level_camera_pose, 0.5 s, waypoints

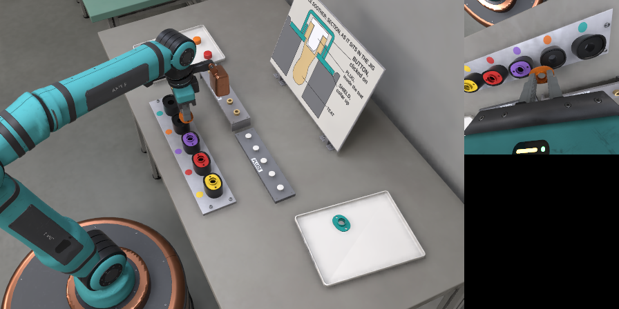R -170 1057 1012, 1 100 -1, -32 1 95, 22. Camera 2003, -3 78 63, 100 4 0
R457764503501600499468501595022

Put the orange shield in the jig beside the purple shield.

R452771509501600500459500591000
